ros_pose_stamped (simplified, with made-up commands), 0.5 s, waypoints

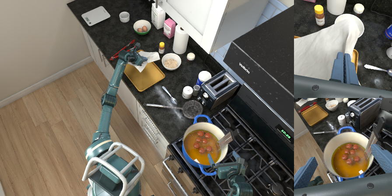R 512 -204 1313, 39 72 -58, 88 -48 0, 109. L 611 587 1137, 72 0 -69, 1 -100 1, 2. Base. Camera 69 -235 2399, 26 39 -88, 82 -57 -1
right_pose: {position: {x: 0.5118, y: -0.2039, z: 1.3127}, orientation: {x: -0.764, y: -0.454, z: -0.394, w: 0.235}}
right_gripper: {position: 0.1094}
left_pose: {position: {x: 0.6113, y: 0.5865, z: 1.1368}, orientation: {x: 0.919, y: 0.005, z: 0.394, w: 0.003}}
left_gripper: {position: 0.0019}
base: {forward: 0.0000, left: 0.0000, turn_left: 0.000}

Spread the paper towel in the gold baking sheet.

right_pose: {position: {x: 0.5118, y: -0.2038, z: 1.3128}, orientation: {x: -0.764, y: -0.454, z: -0.394, w: 0.235}}
left_pose: {position: {x: 0.6116, y: 0.5838, z: 1.0982}, orientation: {x: 0.919, y: 0.005, z: 0.394, w: 0.003}}
left_gripper: {position: 0.0054}
